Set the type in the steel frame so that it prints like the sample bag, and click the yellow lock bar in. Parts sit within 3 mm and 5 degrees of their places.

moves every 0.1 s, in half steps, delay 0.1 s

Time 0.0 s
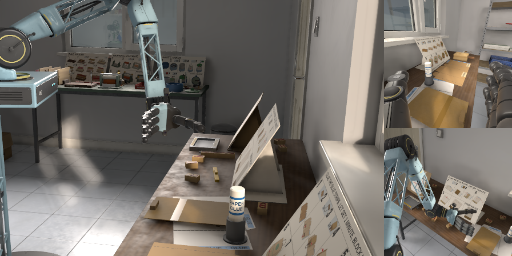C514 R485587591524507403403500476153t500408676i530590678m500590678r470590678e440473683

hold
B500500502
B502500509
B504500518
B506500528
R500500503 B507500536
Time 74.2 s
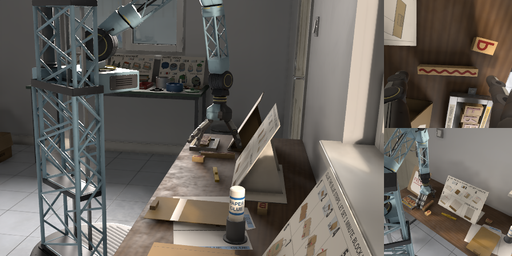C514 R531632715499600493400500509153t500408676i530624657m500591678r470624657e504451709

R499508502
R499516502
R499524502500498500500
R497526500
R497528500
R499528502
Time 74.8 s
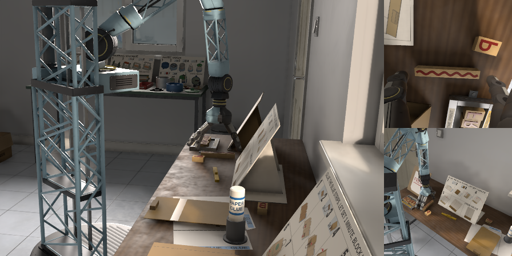C514 R530637715499600493400500508153t500407676i530624657m500591678r470624657e506455711

R500522500
R500514500
R497508500
hold
R500500500
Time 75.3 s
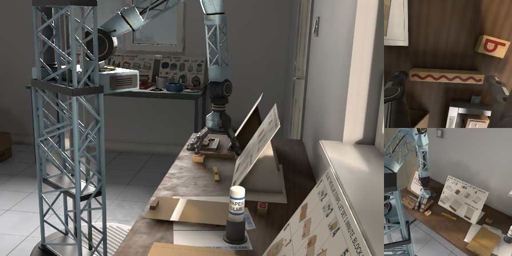C514 R530641716499600493400500508153t500407676i530624657m500591678r470624657e509459714

Rt500502500m500498500
Rt500506500m500495500
Rt500509500m500492500
Rm500496500
Rt500501500m500501500
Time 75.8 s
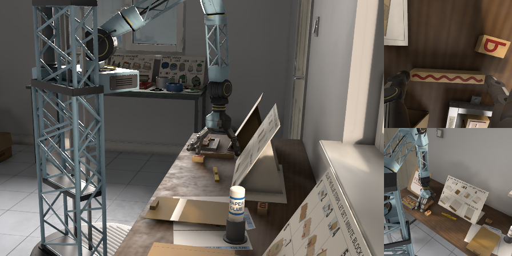C514 R530642716499600493400500508149t500413676i530624657m500585678r470624657e509459714

Rt500503502i500498502m500490503r500498502
Rt500509504i500493506m500479505r500494505
Rt500515504i500493506m500473505r500493506
Ri500492506m500476505r500492506
Rt500517504i500492506m500476504r500492506
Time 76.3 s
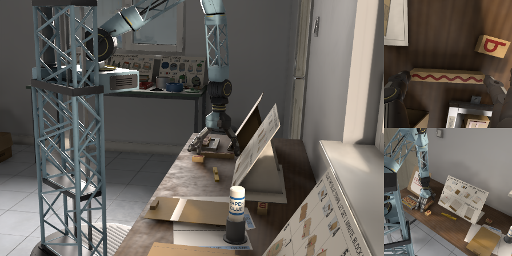C514 R530641716499600493400500508145t500414676i530619662m500582679r470619662e509459714

Ri500492506r500492506
Ri500492505m500475504r500492505
Ri500492505r500492505
Ri500492505r500493504
Ri500492505r500492504
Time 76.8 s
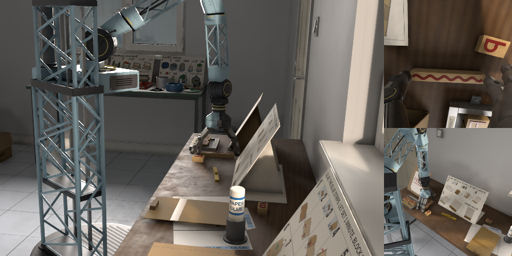C514 R530641716499600493400500508144t500415677i530607670m500582679r470607670e509459714

hold
R497502500i500497501r500494503
Rr500494503
Ri500499500
R500500500i500497501
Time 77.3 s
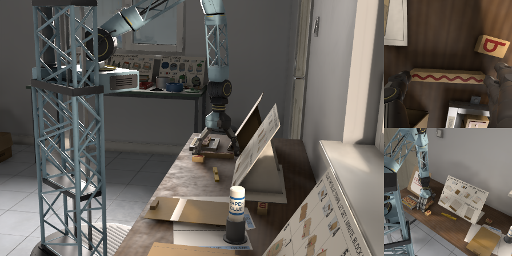C514 R530642716499600493400500508144t500415676i530599675m500582679r470597675e509459714

hold
Ri500497501
R500494500
R500484500
R501472498501500498500
R503464497
